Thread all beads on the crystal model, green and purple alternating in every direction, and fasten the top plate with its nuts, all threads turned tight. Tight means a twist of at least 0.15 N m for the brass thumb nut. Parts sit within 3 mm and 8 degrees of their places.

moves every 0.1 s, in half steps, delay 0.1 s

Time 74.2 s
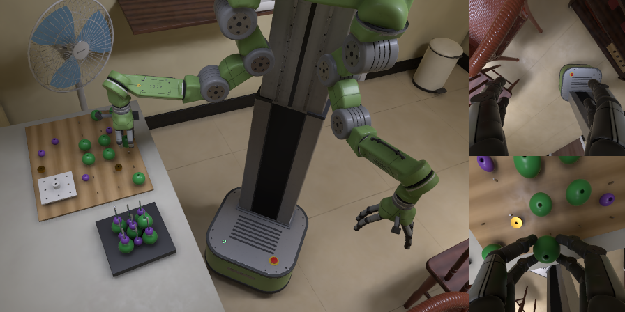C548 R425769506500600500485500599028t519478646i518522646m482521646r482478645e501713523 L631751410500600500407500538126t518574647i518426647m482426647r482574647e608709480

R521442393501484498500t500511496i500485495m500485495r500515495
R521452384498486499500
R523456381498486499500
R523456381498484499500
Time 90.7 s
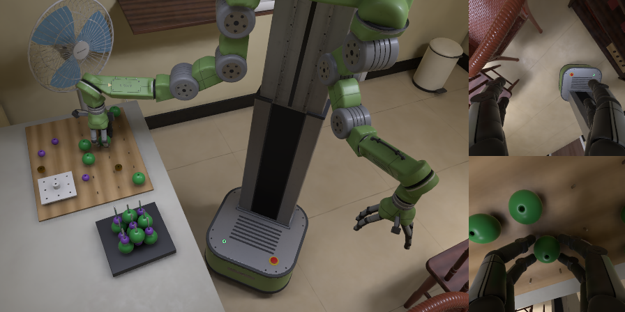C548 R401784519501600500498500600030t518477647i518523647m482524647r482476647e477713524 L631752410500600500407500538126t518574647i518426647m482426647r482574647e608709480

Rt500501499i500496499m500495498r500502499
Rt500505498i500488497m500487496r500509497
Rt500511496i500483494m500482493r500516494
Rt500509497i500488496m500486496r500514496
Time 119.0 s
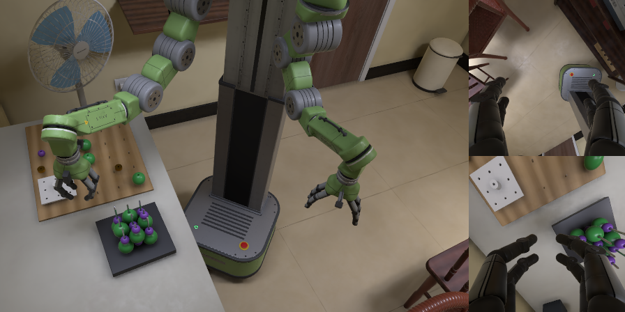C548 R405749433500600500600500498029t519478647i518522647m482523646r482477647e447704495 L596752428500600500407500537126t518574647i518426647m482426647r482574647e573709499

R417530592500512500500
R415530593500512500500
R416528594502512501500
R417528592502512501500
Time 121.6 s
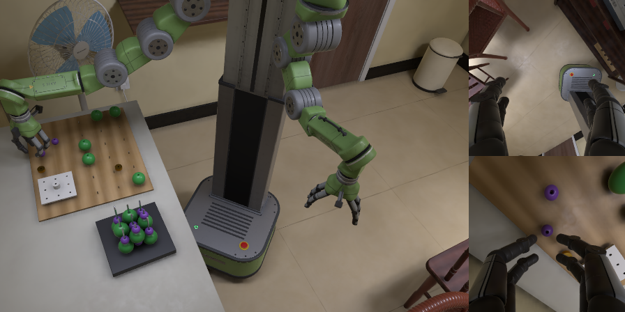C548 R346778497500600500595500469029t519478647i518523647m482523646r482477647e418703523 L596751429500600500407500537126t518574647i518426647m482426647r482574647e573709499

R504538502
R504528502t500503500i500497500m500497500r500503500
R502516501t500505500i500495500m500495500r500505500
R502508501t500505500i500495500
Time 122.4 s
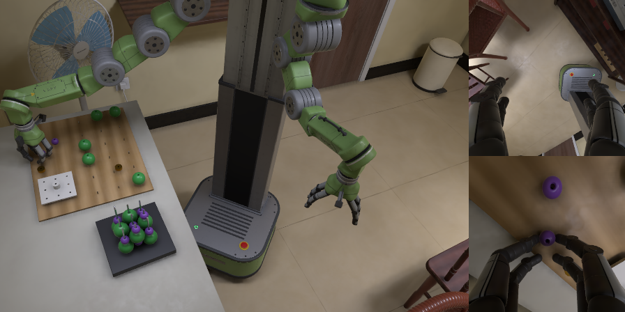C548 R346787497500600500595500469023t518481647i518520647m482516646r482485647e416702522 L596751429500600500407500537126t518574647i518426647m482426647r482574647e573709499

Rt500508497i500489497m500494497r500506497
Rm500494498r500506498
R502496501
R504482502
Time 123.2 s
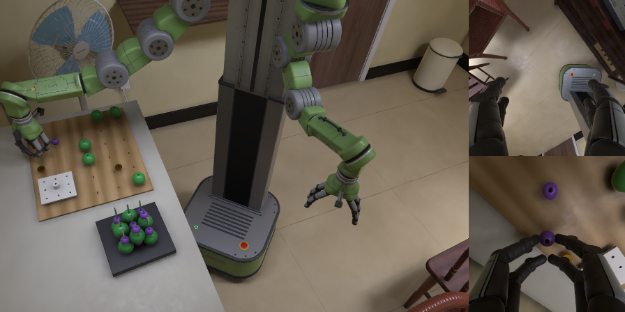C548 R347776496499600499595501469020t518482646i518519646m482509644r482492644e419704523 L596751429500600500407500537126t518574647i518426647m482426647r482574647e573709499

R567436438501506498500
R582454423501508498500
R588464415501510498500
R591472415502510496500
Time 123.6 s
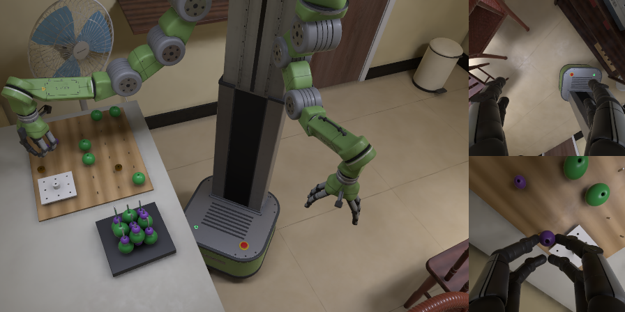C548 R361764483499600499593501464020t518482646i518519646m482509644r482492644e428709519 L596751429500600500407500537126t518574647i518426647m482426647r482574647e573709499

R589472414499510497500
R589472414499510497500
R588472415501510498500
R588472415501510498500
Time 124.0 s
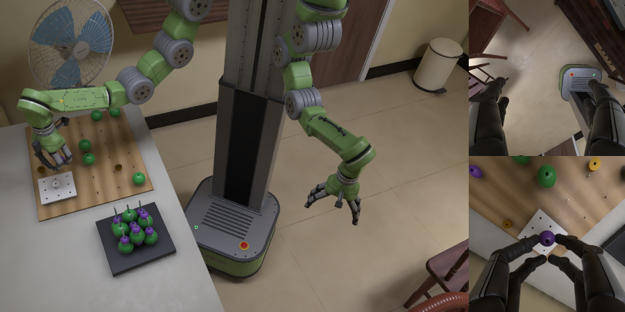C548 R380758464499600500590501457020t518482646i518519646m482509644r482492644e438711513 L596752429500600500407500537126t518574647i518426647m482426647r482574647e573709499

R591472415499510497500
R588472415499510497500
R588472415498510499500
R587472417498510499500
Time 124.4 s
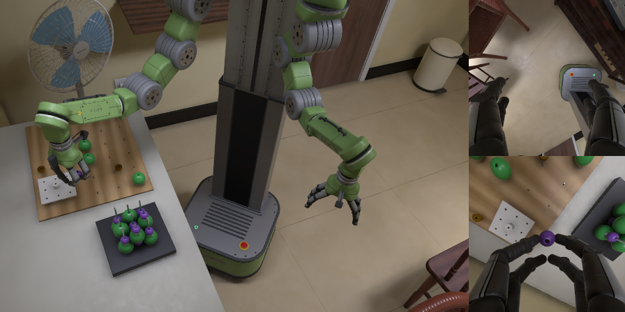C548 R399752445499600500587501450020t518482646i518519646m482509644r482492644e445710505 L596752429500600500407500537126t518574647i518426647m482426647r482574647e573709499

R587474417498510499500
R587482417501510498500
R588490415501510498500
R583496420498508499500
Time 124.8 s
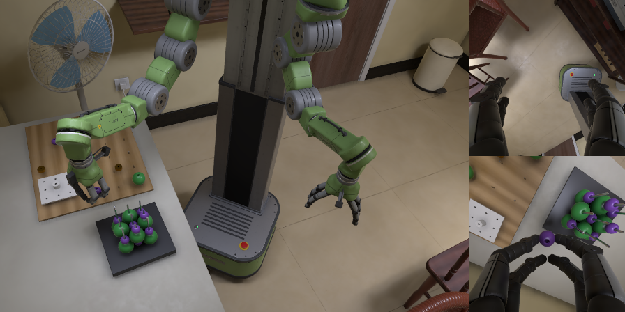C548 R418748427500600501583501444020t518483646i518519646m482509644r482492644e452706494 L596752429500600500407500537126t518574647i518426647m482426647r482574647e573709499

R573502430498506499500i499490497
R557502449498504499500i499490497
R537500468i499490497
R516500486i499490497
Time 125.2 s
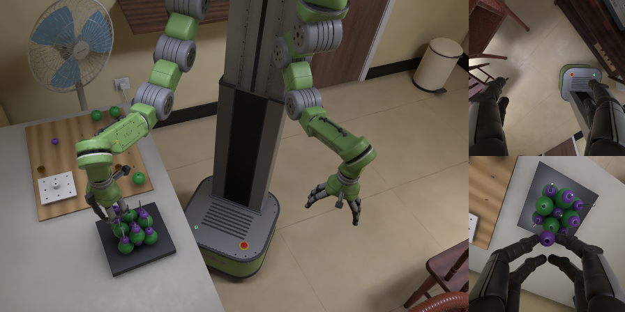C548 R433748413500600501580501440020t518483646i518519646m482509644r482492644e457702484 L597752428500600500407500537126t518574647i518426647m482426647r482574647e573709499

Ri499490497
Ri498490497
Ri498490497
R501498503i498490497
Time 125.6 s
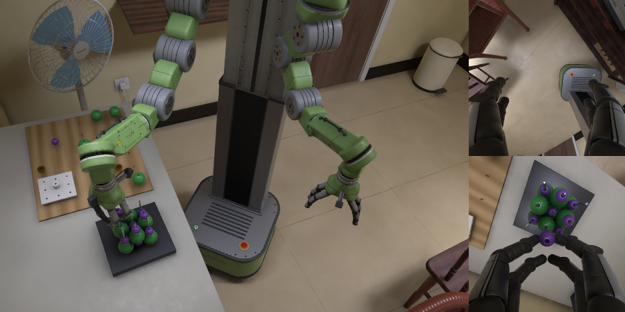C548 R434748411500600500580500440020t518483646i518519646m482509644r482492644e458701483 L596752429500600500407500537126t518574647i518426647m482426647r482574647e573709499

Ri498490497
R499504502i498490497
R496514503i498490497
R495518504i498490497
R498516504i498490497
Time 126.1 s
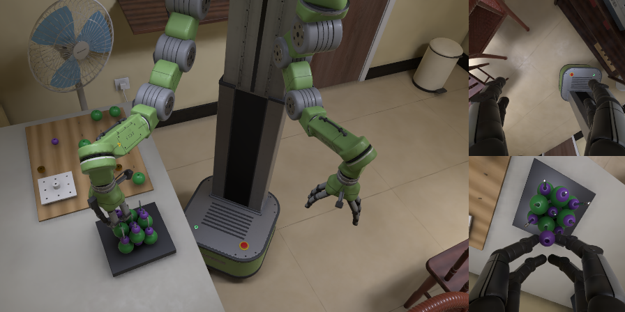C548 R434751411500600500580500440020t518483646i518519646m482509644r482492644e458702483 L597752428500600500407500537126t518574647i518426647m482426647r482574647e573709499

R499512502497500501500i498490497
R501514503i498490497
R500518504i498490497
R500520504i498490497
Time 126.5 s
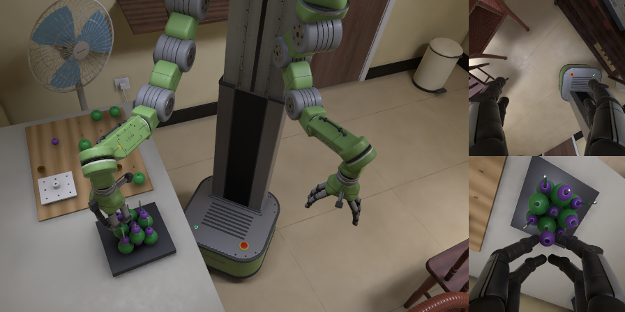C548 R434754411500600499580500440020t518482646i518519646m482509644r482492644e458703484 L596752428500600500407500537126t518574647i518426647m482426647r482574647e573709499

R501528503i498490497
R501538503i498490497
R499534502500500500500t500504499i499495499
R499520502t500501500i500500501
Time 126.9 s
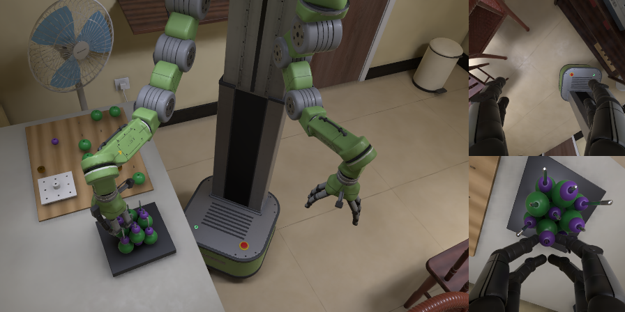C548 R434761412500600500580500440021t518482646i518519646m482509644r482492644e459705485 L596752428500600500407500537126t518574647i518426647m482426647r482574647e573709499

R499506502t500499500i500501500m500501500r500499500
Rt500498499i500501499m500502500r500498500
Rt500498499i500502499m500503500r500497500
Rt500497500i500503500m500504500r500496500
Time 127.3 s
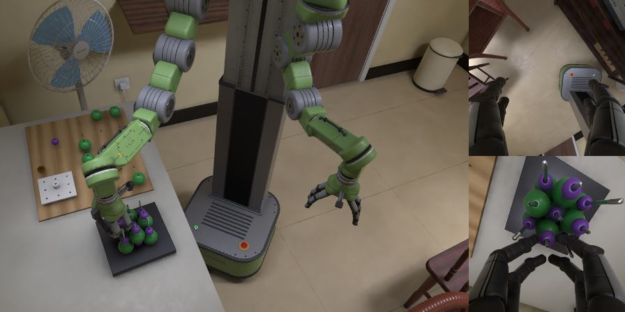C548 R433763411500600500580500440024t518480646i518521647m482510644r482491644e459705485 L596752429500600500407500537126t518574647i518426647m482426647r482574647e573709499

Rm500504500r500496500
Ri500501500m500507502r500492502
Ri500499500m500508502r500492502
R500498504m500507502r500493502
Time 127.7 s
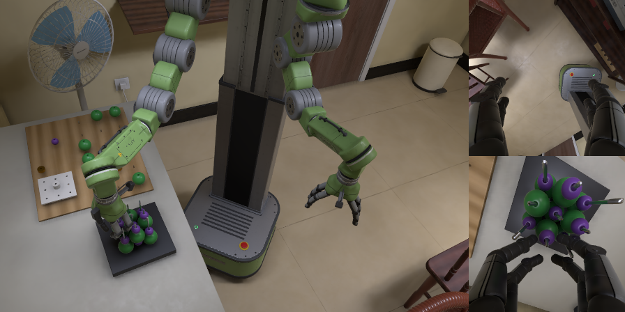C548 R433763411500600500580500440029t518478646i518523647m482516645r482484645e459705485 L596752428500600500407500537126t518574647i518426647m482426647r482574647e573709499

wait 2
Rr500498501
Rm500501501
R501496503
R501478503
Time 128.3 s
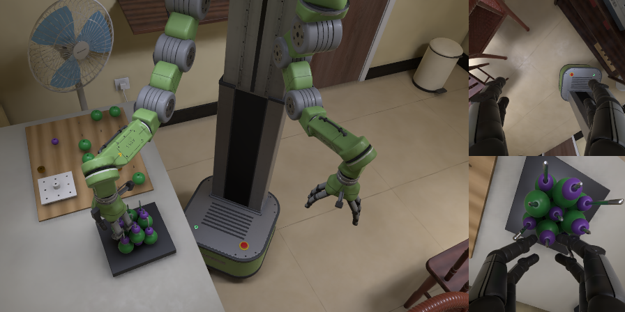C548 R433763412500600500580500440028t518478647i518522647m482522646r482478647e459705485 L596752428500600500407500537126t518574647i518426647m482426647r482574647e573709499

R501456503
R499438502
R495434509t500499500i500501500m500501500r500499500
R479442532500504500500
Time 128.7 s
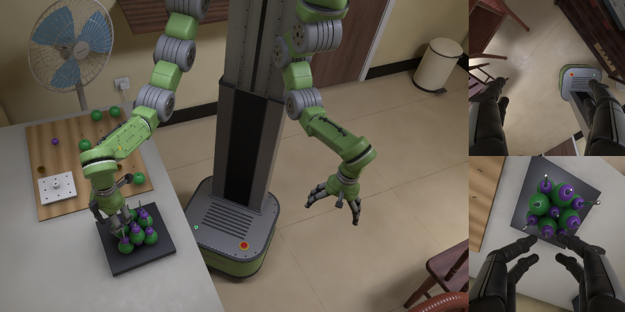C548 R433753412500600499580500440028t518478647i518522647m482522647r482478647e458704485 L596752428500600500407500537126t518574647i518426647m482426647r482574647e573709499

R457460559500508500500
R437482584503514499500
R422500599503520499500
R420512604503522499500
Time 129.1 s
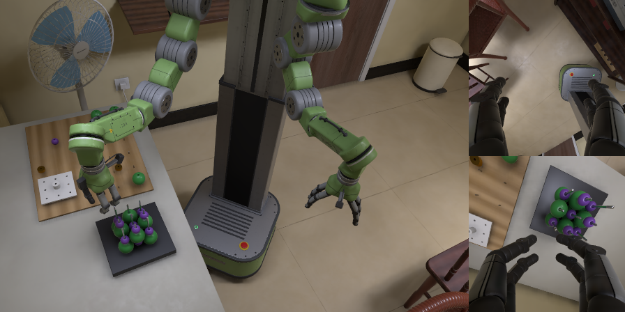C548 R423746425499600499575500434030t518477647i518523647m482523647r482477647e455706491 L597752428500600500407500537126t518574647i518426647m482426647r482574647e573708499

R421518605503522499500
R422522604503522499500
R423526602502522501500
R421528601502522501500
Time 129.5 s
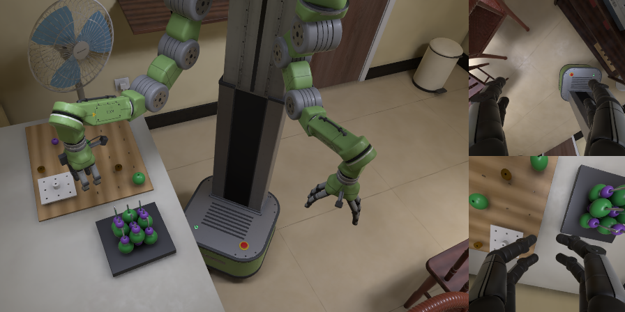C548 R406750447500600499563499423030t518477647i518523647m482523647r482477647e450712504 L596752429500600500407500537126t518574647i518426647m482426647r482574647e573708499

R423530602500524500500
R423528602500524500500
R423526602502522501500
R423526602502522501500
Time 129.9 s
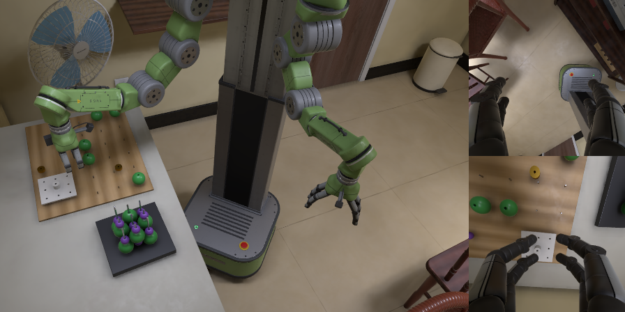C548 R389756468500600499549499413030t518477647i518523647m482523647r482477647e446716515 L596752429500600500407500537126t518574647i518426647m482426647r482574647e573709499

R424526600502522501500
R425526598502522501500
R427526599502522501500
R426526601501522503500
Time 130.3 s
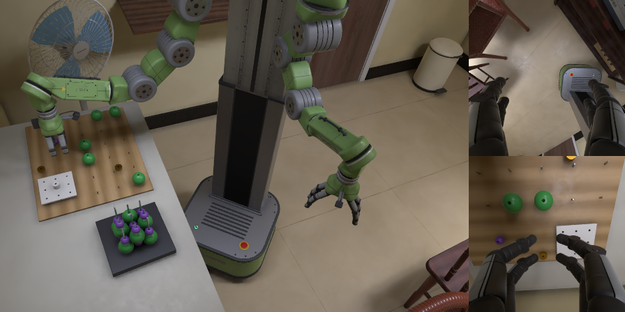C548 R372763490501600499534499406030t518477647i518523647m482523647r482477647e439717523 L596752429500600500407500537126t518574647i518426647m482426647r482574647e573709499

R426526601501520503500
R431526592501518503500
R439524581499516502500
R457526559
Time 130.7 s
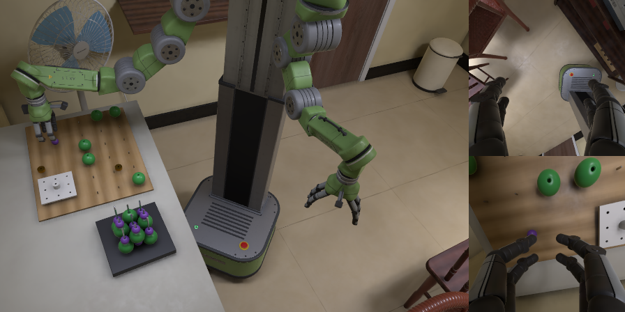C548 R356769510501600499520499402030t518477647i518523647m482523647r482477647e431715530 L596751429500600500407500537126t518574647i518426647m482426647r482574647e573709499

R475524534501504503500
R490514515
hold
hold
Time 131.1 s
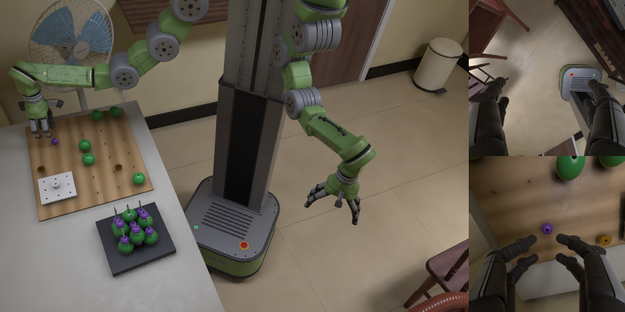C548 R350773517500600499517499401030t518477647i518523647m482523647r482477647e426713533 L596751429500600500407500537126t518574647i518426647m482426647r482574647e573709499

hold
hold
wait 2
R503498499
hold
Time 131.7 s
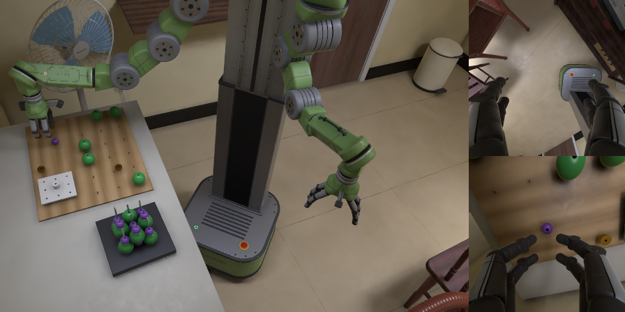C548 R350773517500600499517500401030t518477647i518523647m482523647r482477647e426713533 L596751429500600500407500537126t518574647i518426647m482426647r482574647e573709499

hold
hold
R504512502
R504528502
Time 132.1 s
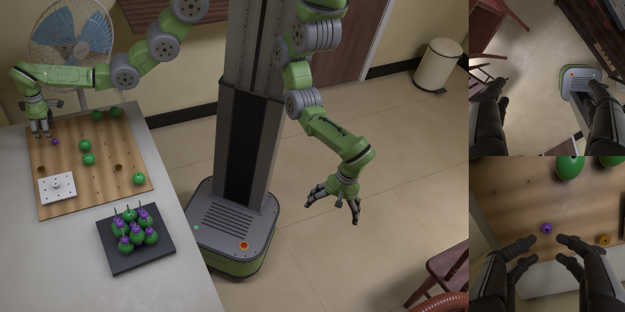C548 R350773517500600500517500401030t518477647i518523647m482523647r482477647e426713533 L596751429500600500407500537126t518574647i518426647m482426647r482574647e573709499

R503542499
R502548501
R504542502
R502528501t500503500i500497500m500497500r500503500
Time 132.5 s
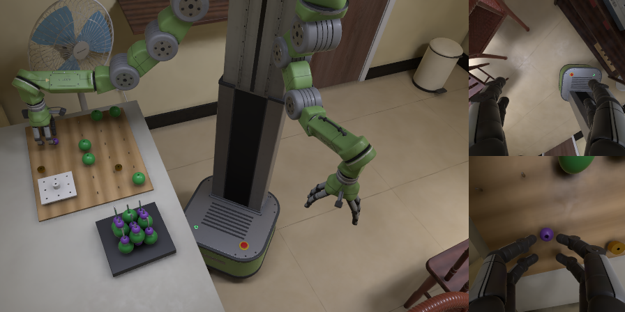C548 R351783517500600500517500401030t518477647i518523647m482523647r482477647e426714533 L596751429500600500407500537126t518574647i518426647m482426647r482574647e573709499

R502516501t500505500i500495500m500495500r500505500
R504510502t500505500i500495500m500495500r500505500
R502502501500500500500t500505500i500495500m500494500r500505500
Rt500501499i500498499m500498499r500502499
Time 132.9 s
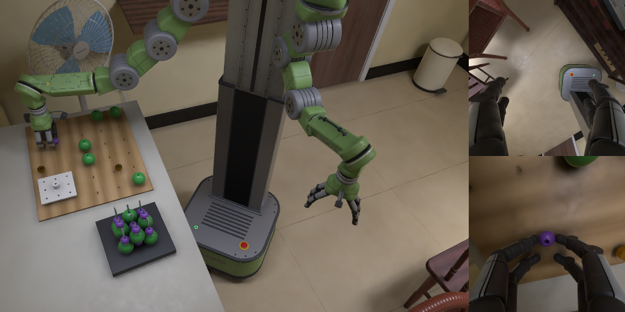C548 R351787517500600500517500401023t518481647i518520647m482518647r482482647e426714533 L596751429500600500407500537126t518574647i518426647m482426647r482574647e573709499

Rt500504498i500493497m500494498r500506498
Rt500506498i500489496m500492497r500508497
Ri500490497
Rt500507498
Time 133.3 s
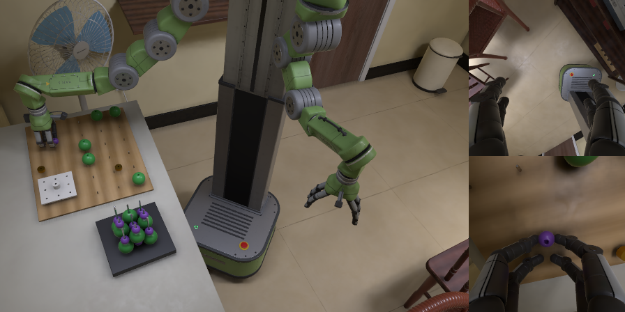C548 R351787517500600500517500401021t518481646i518518646m482511645r482489644e425714533 L596751429500600500407500537126t518574647i518426647m482426647r482574647e573709499

R504496502
R504482502
R503462499
R506436497
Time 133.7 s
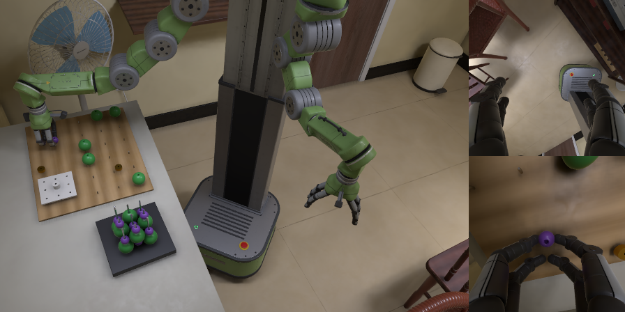C548 R351784517500600500517500401021t518482647i518518646m482509644r482491644e426714533 L596751429500600500407500537126t518574647i518426647m482426647r482574647e573709499

R516416488
R539420464500506500500
R565436437501514498500
R581454421501520498500
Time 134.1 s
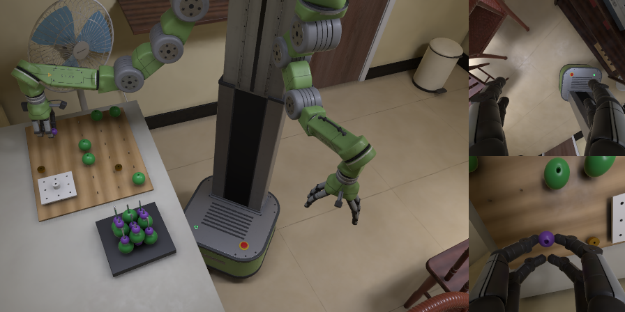C548 R356769511499600499514500401021t518482647i518518646m482509644r482491644e430715532 L596751429500600500407500537126t518574647i518426647m482426647r482574647e573709499

R586468414501524498500
R589474414501526498500
R589474414499526497500
R588474415499526497500
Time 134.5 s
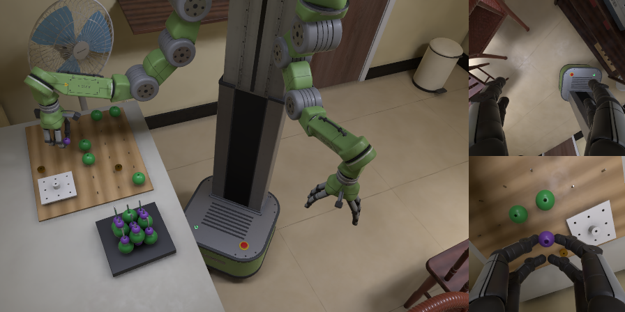C548 R375762493499600500496500400020t518482647i518518646m482509644r482491644e441719526 L596752428500600500407500537126t518574647i518426647m482426647r482574647e573709499

R589474414499528497500
R587474413499528497500
R587474413499526497500
R589474414499526497500
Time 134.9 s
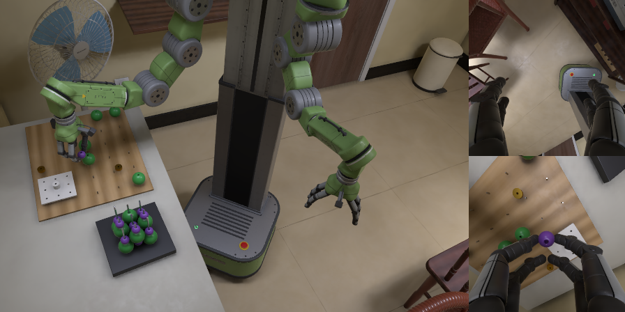C548 R393756474499600500476500403021t518482647i518518646m482509644r482491644e449720521 L596752429500600500407500537126t518574647i518426647m482426647r482574647e573709499

R588474415501526498500
R588474415500526500500
R588474415498526499500
R587478417498526499500
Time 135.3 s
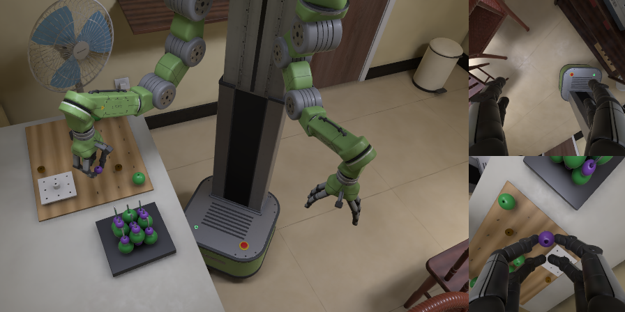C548 R412751455499600500458500409021t518482647i518518646m482509644r482491644e455717514 L596752428500600500407500537126t518574647i518426647m482426647r482574647e573709499

R585484416498524499500
R581492421499520497500
R572498429499516497500
R556500446498510499500
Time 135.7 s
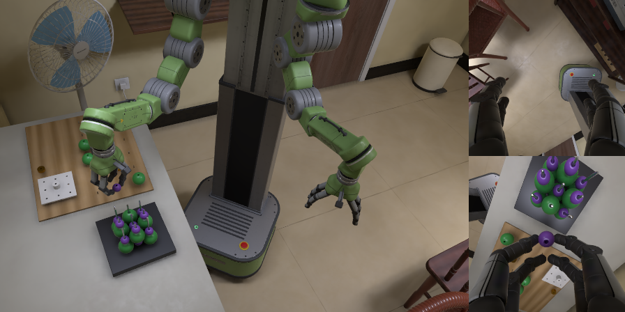C548 R430748438500600501443501418021t518482647i518518646m482509644r482491644e460713504 L596752428500600500407500537126t518574647i518426647m482426647r482574647e573709499

R537500465
R516498486
R504498500
hold
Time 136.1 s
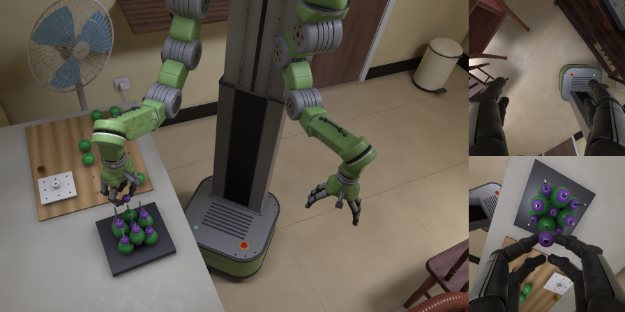C548 R437748431500600501440500420021t518482647i518518646m482509644r482491644e462713498 L597752428500600500407500537126t518574647i518426647m482426647r482574647e573709499

R499500502498500499500
hold
R499498502
hold
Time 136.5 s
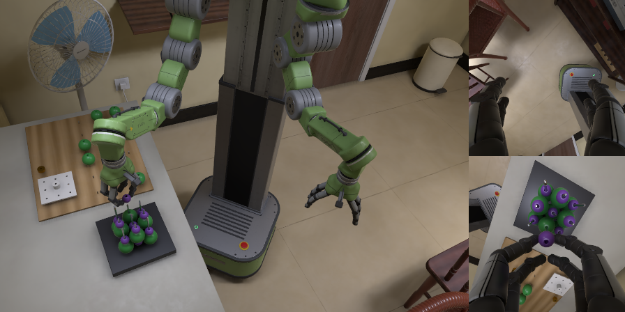C548 R437749431500600500440500420021t518482647i518518646m482509644r482491644e462713498 L596752429500600500407500537126t518574647i518426647m482426647r482574647e573709499

R500500504
R500510504
R500518504
R499518502
